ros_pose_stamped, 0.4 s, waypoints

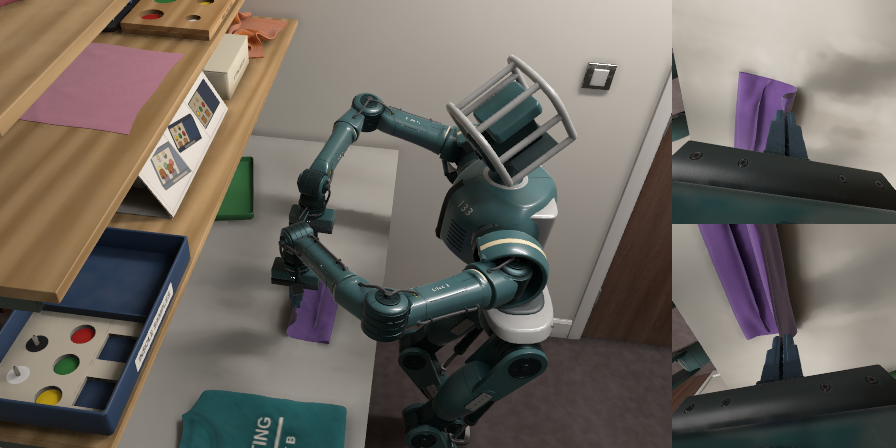R 475 -51 973, 1 1 -100, 99 -14 1, 2. L 502 143 972, 2 -1 -100, 99 -15 2, 2. Base. Camera 425 1248 2166, -1 -76 -65, -100 -2 3
right_pose: {position: {x: 0.4754, y: -0.0514, z: 0.9727}, orientation: {x: -0.755, y: -0.656, z: -0.010, w: 0.000}}
right_gripper: {position: 0.0018}
left_pose: {position: {x: 0.5025, y: 0.1427, z: 0.9720}, orientation: {x: 0.757, y: 0.653, z: 0.003, w: 0.010}}
left_gripper: {position: 0.0019}
base: {forward: 0.0000, left: 0.0000, turn_left: 0.000}

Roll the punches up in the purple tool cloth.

right_pose: {position: {x: 0.3843, y: -0.0390, z: 0.9663}, orientation: {x: -0.755, y: -0.656, z: -0.006, w: 0.002}}
right_gripper: {position: 0.0023}
left_pose: {position: {x: 0.4112, y: 0.1575, z: 0.9652}, orientation: {x: 0.757, y: 0.653, z: 0.001, w: 0.006}}
left_gripper: {position: 0.0042}
